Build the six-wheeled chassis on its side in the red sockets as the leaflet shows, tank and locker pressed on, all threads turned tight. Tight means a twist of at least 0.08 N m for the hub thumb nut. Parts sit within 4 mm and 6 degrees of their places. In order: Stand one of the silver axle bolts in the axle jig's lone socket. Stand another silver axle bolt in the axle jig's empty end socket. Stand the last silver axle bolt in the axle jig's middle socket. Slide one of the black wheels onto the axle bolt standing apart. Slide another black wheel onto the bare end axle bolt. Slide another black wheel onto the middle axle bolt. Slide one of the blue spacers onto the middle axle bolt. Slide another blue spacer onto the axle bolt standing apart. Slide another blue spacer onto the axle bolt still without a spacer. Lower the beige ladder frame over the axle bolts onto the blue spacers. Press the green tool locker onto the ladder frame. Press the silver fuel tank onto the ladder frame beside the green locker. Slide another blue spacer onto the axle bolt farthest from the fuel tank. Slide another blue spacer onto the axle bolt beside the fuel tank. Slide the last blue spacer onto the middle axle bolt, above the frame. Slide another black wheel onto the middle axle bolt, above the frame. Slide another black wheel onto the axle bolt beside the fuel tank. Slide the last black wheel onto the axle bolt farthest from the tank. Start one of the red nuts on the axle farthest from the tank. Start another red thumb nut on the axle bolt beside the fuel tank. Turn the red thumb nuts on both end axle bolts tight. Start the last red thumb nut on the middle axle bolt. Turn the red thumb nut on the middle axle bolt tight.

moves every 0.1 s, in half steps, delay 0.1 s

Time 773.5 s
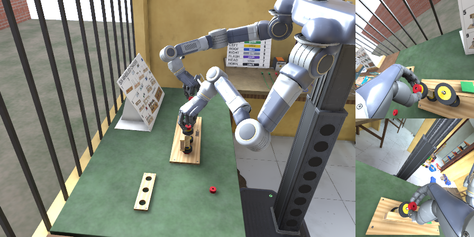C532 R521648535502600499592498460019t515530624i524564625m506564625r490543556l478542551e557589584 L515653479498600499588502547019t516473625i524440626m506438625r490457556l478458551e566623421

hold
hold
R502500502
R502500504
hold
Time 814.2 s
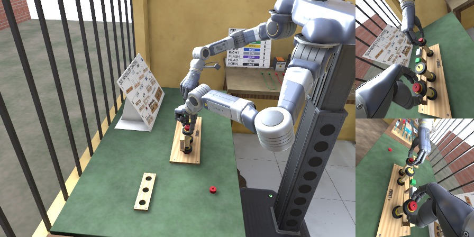C532 R522653536499600499457498410038t515520624i524573625m506573626r490539565l478539558e590597611 L516653478499600501544502410039t515480624i524426626m506426625r490460565l479461558e569596389

R502500498498424500500 L502500500500424500500
R500500500500414500500 L500500500500412502500l500500501
R500500500502400500500 L500500500500398502500
R502498498500392500500e409470426 L498498500498392500500e486576597
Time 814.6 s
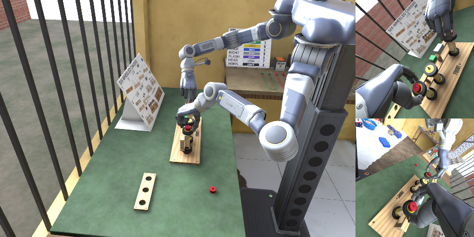C532 R522653536501600498516497401038t515520624i524573625m506573626r490540566l478539560e577596604 L516653479498600501588502452039t515480624i524426626m506426625r490460566l478461559e576611395

R502500498500392500500 L500500500498390500500
R500500498500406500500e432470423 L504502500498404500500e464536597
R502500500502426500500 L506502499498426500500
R502498500502454502500 L504500498496454500500
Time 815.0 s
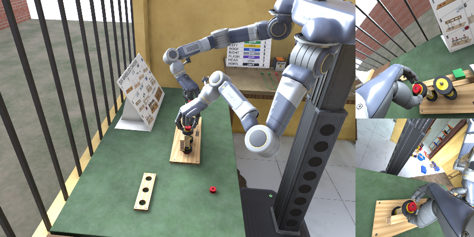C532 R521653535503600498581497442038t515520624i524573625m506573626r490540566l478539560e559590588 L515653479497600501596502528039t515480624i524426626m506426625r490460566l478461560e572624416

hold
hold
hold
R504498500t500502500i500498500m500498500 L502498500500500500500t500498500i500503500m500502500
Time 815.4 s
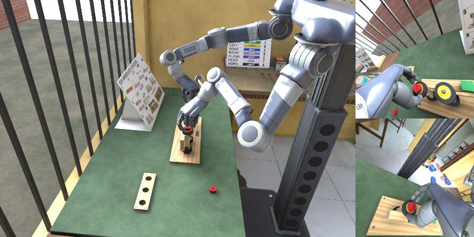C532 R521653535502600499591497460038t515520624i524573625m506573626r490540566l478539560e556588583 L516653479497600499588503547039t515480624i524426626m506426625r490460566l478461560e569625422

Rt500511500i500490500m500489500 Lt500490500i500512500m500510500
Rt500512500i500488500m500488500 Lt500488500i500513500m500512500
R502500500500504500500t500505499i499497499m500497499 L504502498500504500500t500490500i500507499m500506500
R502500500500524500500t501509498i499497499m500497498r500500497l501500498 L504502498500524500500t500501500i500503499m500502500
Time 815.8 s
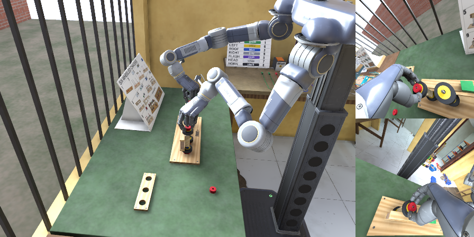C532 R522653536502600499591498459022t515528625i524565626m506565626r490540566l478539560e556588583 L516653479498600499588503547022t515472624i524436626m506435626r490460566l478461560e569625422

R502500500500548500500t502516495i499495498m500494497e525510535 L502502500500548500500t501495498i499505498m500503498r500500499l501500499e517490451
R504500500500574500500i499493498m499492497r500500497l501501497 L502502500500576500500t501488496i499509498m500506497r500500497l501500497
R504500500500594500500t502515496i499492498m499491497r500500497e565526571 L502500498500594500500t501482494i498510497m500507497e530460407
R504498500500602500500r500500497l501500498 L504498498500602498500t501483495r500500497l501500497
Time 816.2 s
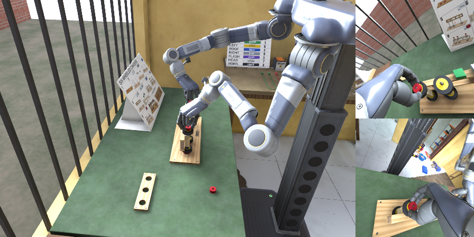C532 R522653536502600499572498430019t515531624i524564625m506565625r490540563l479539557e562591591 L516654479497600499599503513020t515472624i524437625m506437625r490460565l479461559e573623412

R502498500498602500500r500500497l500500498e584528565 L504500498500602498500i498510497r500500497l501500497
R502498500498594502500t502515495r500500497l500500498 L504500498502596500500r500500497
R502498500500586502500e570514543 L502500498502588500500r500500497l500500498
R502498500500582500500r500501497l500501498 L500500498502580498500r500499497l500500498
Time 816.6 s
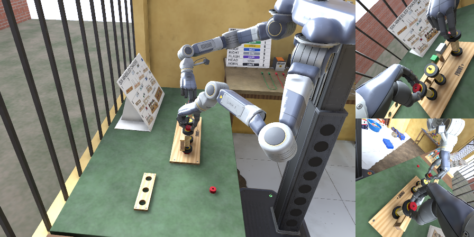C532 R522653536500600498504498400019t515530624i524564625m506564625r490540560l479540555e580597606 L516654479498600500581502441019t515471624i524438625m507437625r490460561l480461555e575607393

R502500500500576500500 L498500498500576498500
R504500498500574500500e547524509 L498500498500574500500r500499498l500499498
R504498498500576500500t501515495r499501499l500501498 L500500500502576500500
R502498498500578500500 L502498500502578500500
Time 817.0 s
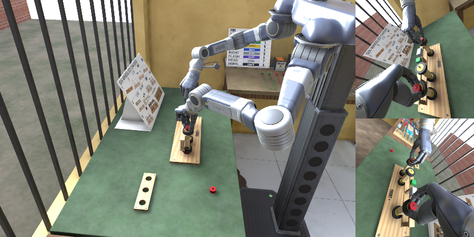C532 R522654536499600498447498415018t514530624i524564625m506564625r490541557l479541553e592600611 L516654478499600501534501406019t516471624i524438626m506438624r490460558l479461553e567593389

R502498500500576502500e527556475 L502498502500578498500t498483495r499499499l500499499
R500498502500570502500t505515496r500502499 L502498502500570498500
R500498502500558500500 L502498502500556500500t494483495m500504499r500499499l500499499
R502496502500532500500t509515496 L502498500500532500500
